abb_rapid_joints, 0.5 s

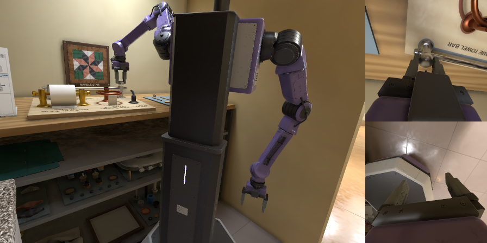R joints 38 22 40 62 -147 -25 118, 199 -242 420, 0 0 -100, 0 -100 0, 94. L joints 138 21 -74 103 62 -63 159, 213 658 975, 0 0 -100, -90 44 0, 37. Torso joints 762. Base. Camera -738 -235 1082, 88 40 -27, 43 -90 7
T_ROB_R: MoveAbsJ [38.2,22.3,39.6,62.1,-147.1,-25.1,117.7], vmax, fine, tool0;
T_ROB_R: g_MoveTo 94.0;
T_ROB_L: MoveAbsJ [137.7,21.5,-73.5,103.1,62.0,-62.9,158.7], vmax, fine, tool0;
T_ROB_L: g_MoveTo 36.7;
Set_torso [761.9];
Set_base [0.0,0.0,0.0];

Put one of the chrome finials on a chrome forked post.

T_ROB_L: MoveAbsJ [137.3,22.1,-72.9,103.0,62.2,-61.9,158.1], vmax, fine, tool0;
T_ROB_L: g_MoveTo 0.3;
